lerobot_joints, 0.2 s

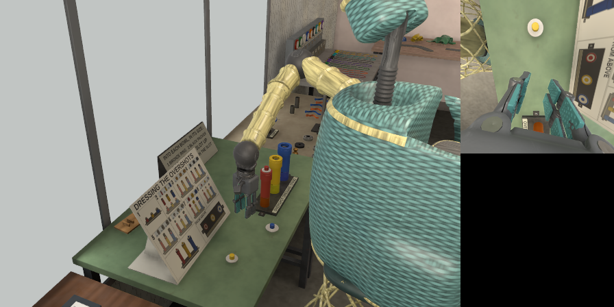R joints 98 33 60 132 -103 -67 15, 480 -43 142, 0 -1 -100, 100 -9 0, 36. Torso joints 829. Base. Camera -237 1031 1064, 52 -71 -47, -81 -59 0
{"j1.pos": 98.1, "j2.pos": 32.7, "j3.pos": 59.9, "j4.pos": 132.2, "j5.pos": -102.8, "j6.pos": -67.3, "j7.pos": 15.4, "grip.pos": 33, "t1.pos": 828.9, "forward.pos": 0.0, "left.pos": 0.0, "turn_left.pos": 0.0}

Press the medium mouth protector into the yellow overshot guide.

{"j1.pos": 94.2, "j2.pos": 26.7, "j3.pos": 60.4, "j4.pos": 129.6, "j5.pos": -105.7, "j6.pos": -66.9, "j7.pos": 20.3, "grip.pos": 33, "t1.pos": 830.9, "forward.pos": 0.0, "left.pos": 0.0, "turn_left.pos": 0.0}
